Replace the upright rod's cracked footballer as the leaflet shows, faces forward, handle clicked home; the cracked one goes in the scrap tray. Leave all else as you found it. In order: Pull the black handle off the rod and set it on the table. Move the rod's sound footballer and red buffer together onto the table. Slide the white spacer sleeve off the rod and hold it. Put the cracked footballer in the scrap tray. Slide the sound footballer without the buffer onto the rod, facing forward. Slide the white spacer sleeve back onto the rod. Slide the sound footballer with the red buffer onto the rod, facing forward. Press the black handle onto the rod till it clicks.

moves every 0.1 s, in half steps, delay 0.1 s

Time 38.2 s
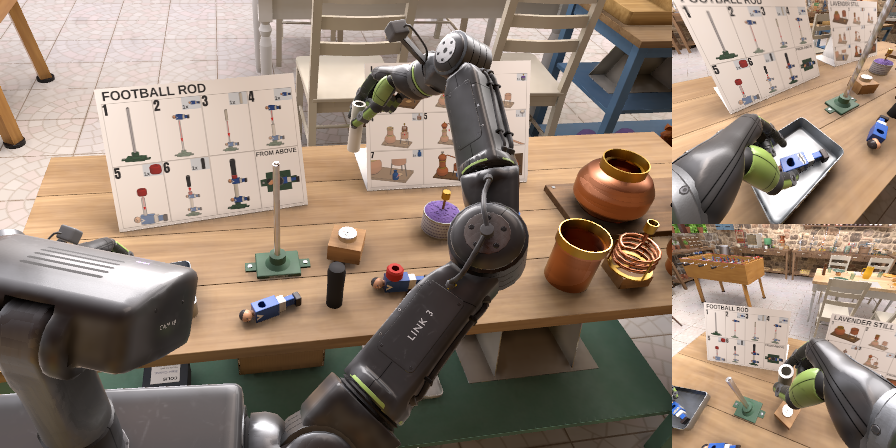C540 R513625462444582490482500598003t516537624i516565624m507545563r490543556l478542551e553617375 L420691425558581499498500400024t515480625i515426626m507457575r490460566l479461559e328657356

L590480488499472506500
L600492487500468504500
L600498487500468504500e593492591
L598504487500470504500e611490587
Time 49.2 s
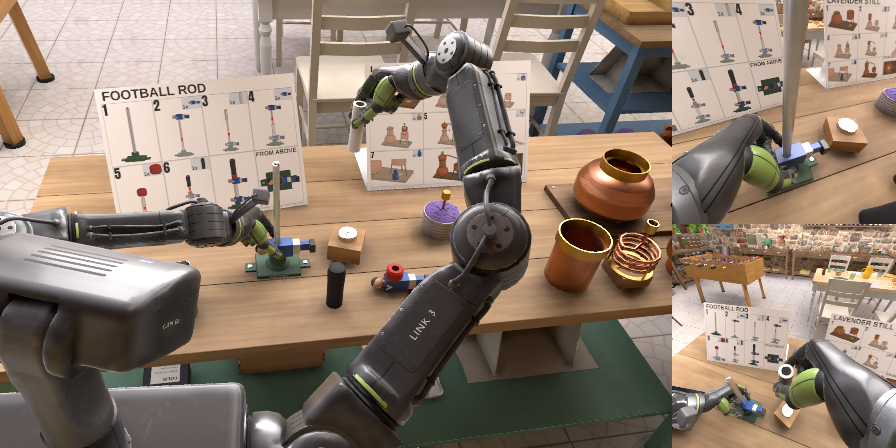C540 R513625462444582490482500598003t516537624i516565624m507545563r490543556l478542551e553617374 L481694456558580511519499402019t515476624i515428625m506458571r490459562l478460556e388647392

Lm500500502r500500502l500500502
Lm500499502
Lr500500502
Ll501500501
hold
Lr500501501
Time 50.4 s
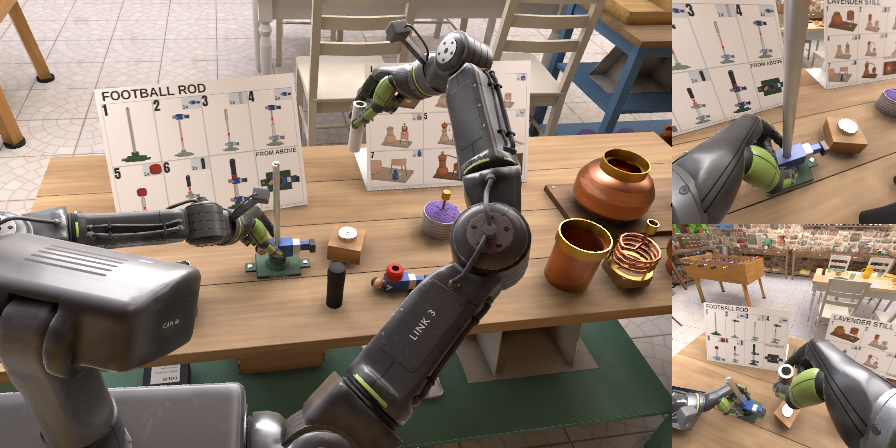C540 R512625462443582490482500598003t516537624i516565624m507545563r490543556l478542551e553617374 L481694457558581510519499402019t515477624i515429625m506456574r490460566l478461560e387646392

R418484481 L453424489e457452485
R406484480 L441416487t500501500
R400484477 L433414487
R404486479 L431418486
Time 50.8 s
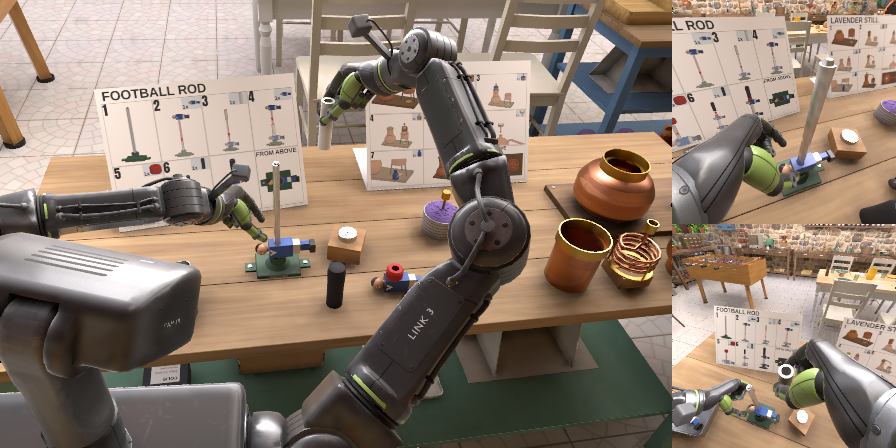C540 R494623458444582489482500598003t516537624i516565624m507545563r490543556l478542551e550612373 L470677455559580511519499402026t515481624i515425625m506456574r490460566l478461560e376636388

R421498483 L431418484
R443512486 L433422485e449468470
R467522490 L445436488e463470474
R485524494 L461452490
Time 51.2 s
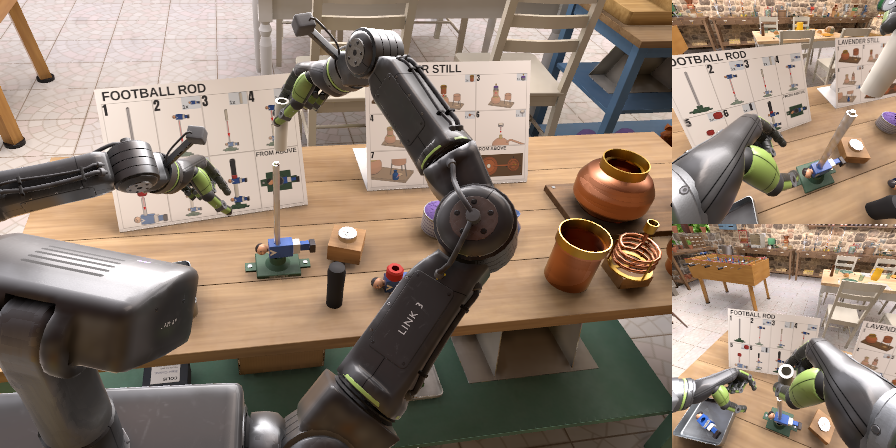C540 R478624455444582489482500598003t516537624i516565624m507545563r490543556l478542551e548610373 L455660452558580511519499402026t515481624i515425625m506456574r490460566l478461560e364629381

R496518498 L479474494
L490490499
R498500498 L496496500
L496496498
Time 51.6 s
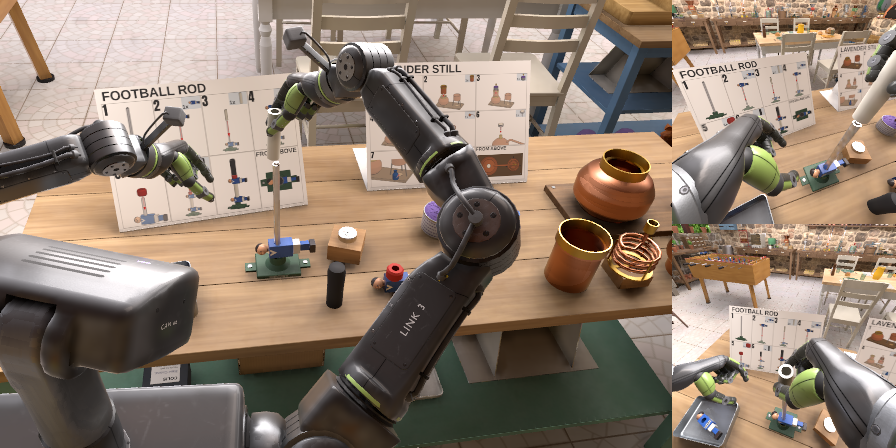C540 R478627455444582489482500598003t516537624i516565624m507545563r490543556l478542551e548611373 L451655451558581510519499402026t515481624i515425625m506456574r490460566l478461560e362628380

hold
hold
hold
R500500498502500498500
R500504498502500496500
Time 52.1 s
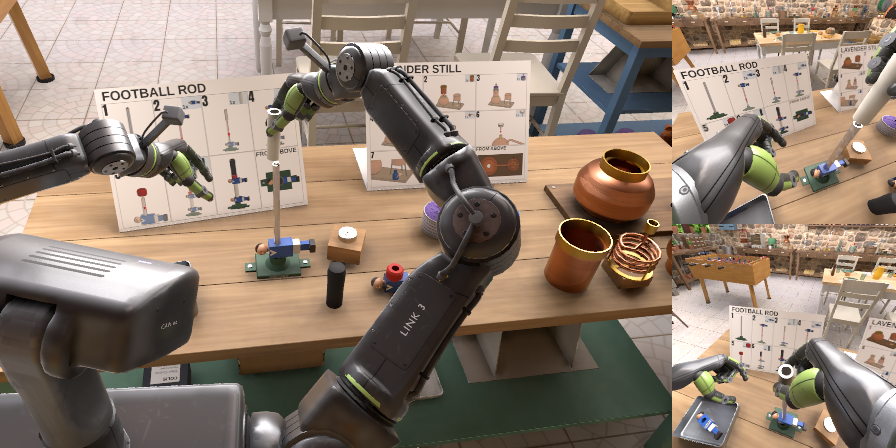C540 R478627455444582490482500598003t516537624i516565624m507545563r490543556l478542551e549611373 L451655451558581510519499402026t515481624i515425625m506456574r490460566l478461560e362628380

R500508498502500496500
R498508498502498496500
R498508498
R498508498
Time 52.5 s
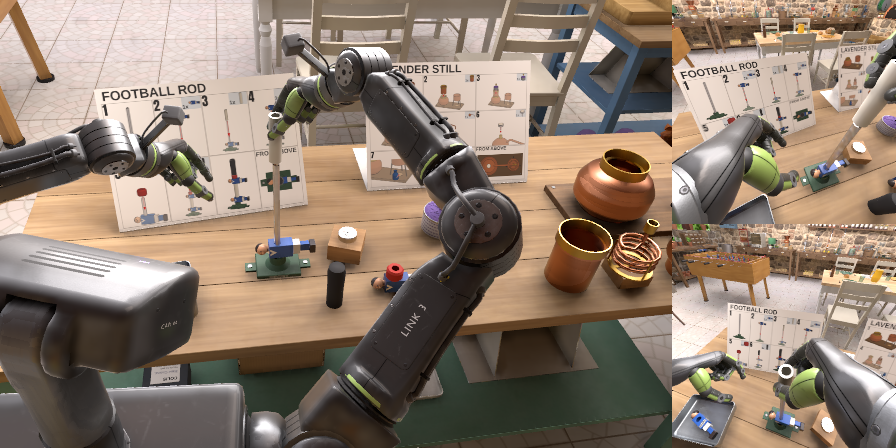C540 R478630455446584491481499598003t516537624i516565624m507545563r490543556l478542551e549611373 L451655451558581510519499402026t515481624i515425625m506456574r490460566l478461560e362628380

R498510498
R498510498
R498508498
R498504498
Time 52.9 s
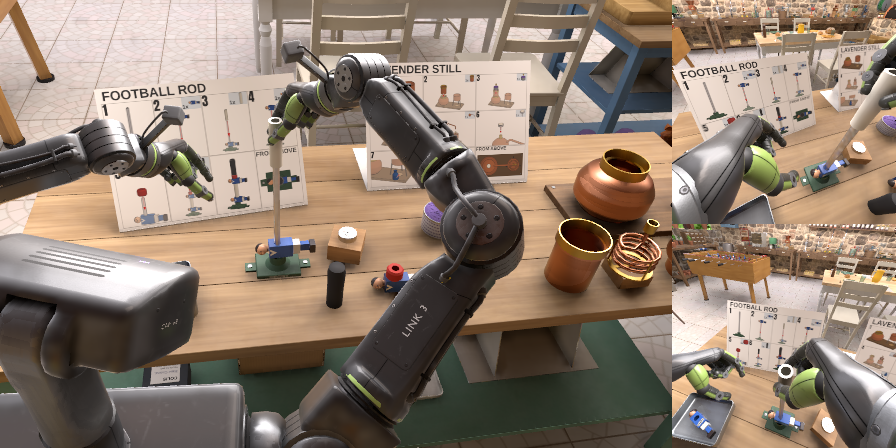C540 R478632455446584491481499598003t516537624i516565624m507545563r490543556l478542551e550612373 L451655451558581510519499402026t515481624i515425625m506456574r490460566l478461560e362628380

hold
hold
R496526496
R496554496
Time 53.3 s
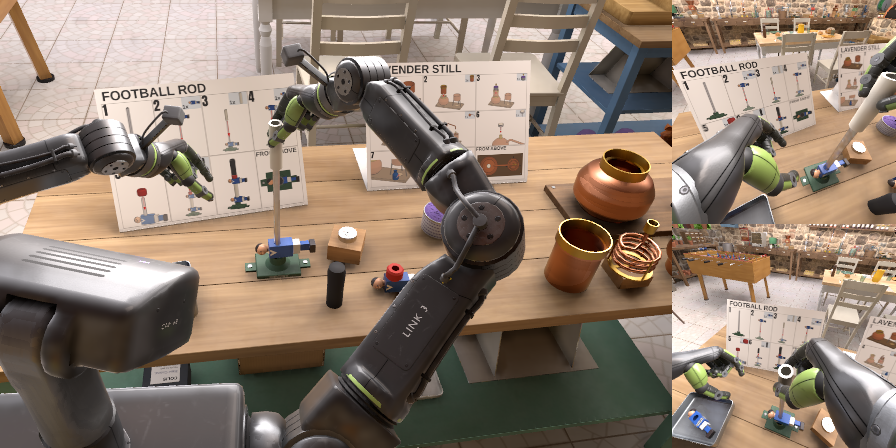C540 R478633455446584491481498598003t516537624i516565624m507545563r490543556l478542551e551613373 L451655451558581510519499402026t515481624i515425625m506456574r490460566l478461560e362628380

R498574498
R498582498
R498586498
R498584496
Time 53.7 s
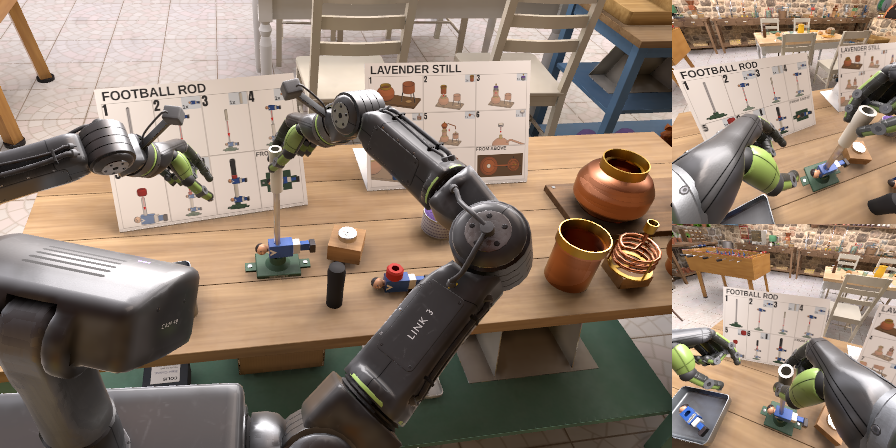C540 R478651455446584491481499598003t516538624i516566624m507545563r490543556l478542551e554618373 L451655451558581510519499402026t515481624i515425625m506456574r490460566l478461560e362628380

R498584496
R496584496
R496572498
R498558498
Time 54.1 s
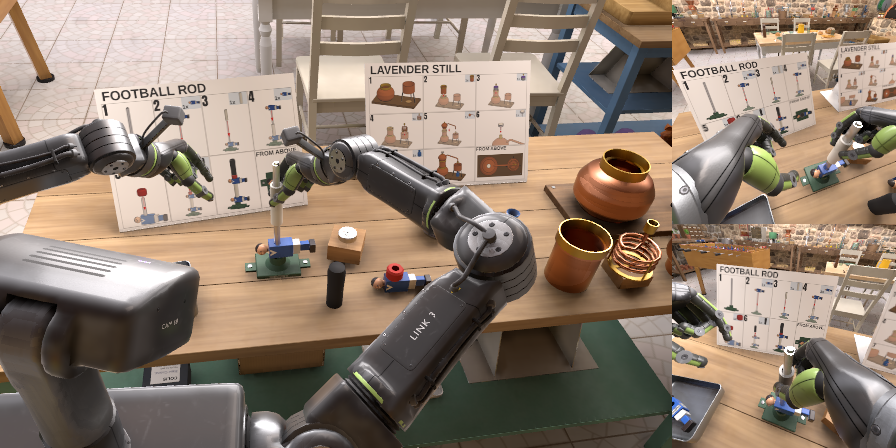C540 R478670455446584491481499598002t516538624i516566624m507545563r490543556l478542551e556623375 L451655451558581510519499402026t515481624i515425625m506456574r490460566l478461560e362628380

R498540496
R498526496t501506498i501491498
R498512498t500502499i500497499
Rt500499500i500501500
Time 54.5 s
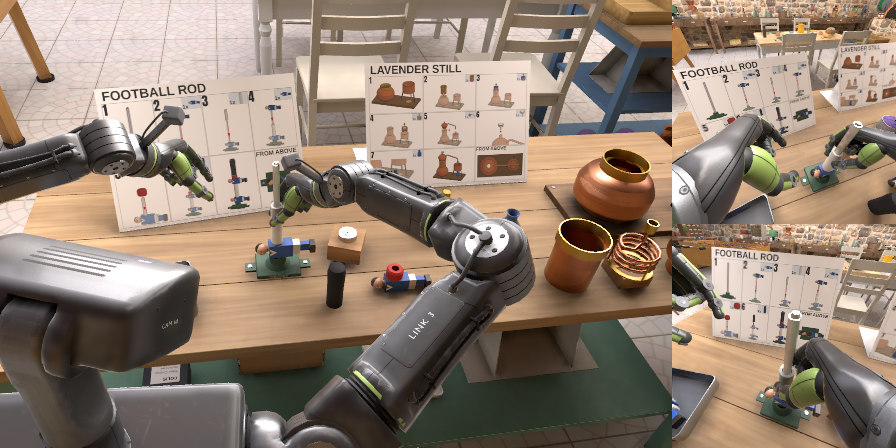C540 R478678455446584491481499598002t516538624i516566625m507545563r490543556l478542551e557625376 L451655451558581510519499402026t515481624i515425625m506456574r490460566l478461560e362628380

Rt500497500i500503500
Rt500496500i500504500
hold
Rt500491500i500501500m500499503r500498502l500499502
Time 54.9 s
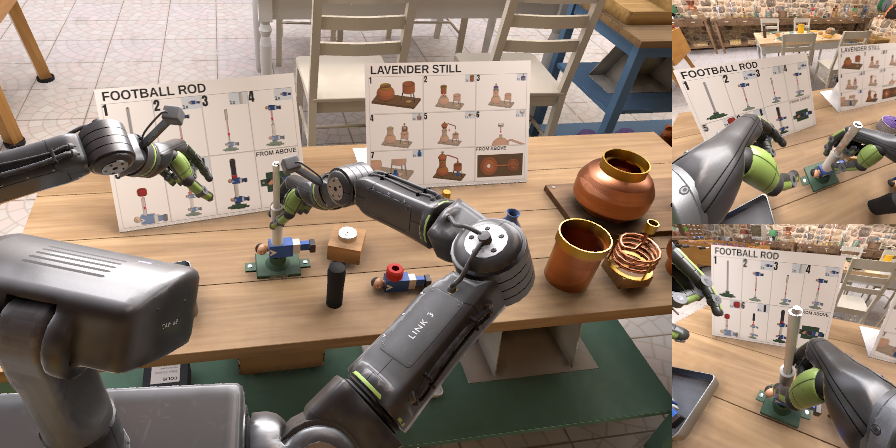C540 R478679455446584491481499598008t516534624i516570625m507545563r490543556l478542551e557625377 L451655451558581511519499402026t515481624i515425625m506456574r490460566l478461560e362628380

Rt500492501i500498501m500499507r500499504l500499503
Rt500493501m500498507r500498507l501497504
Ri500499500m500500506l501499505
Rm500500502r500500504
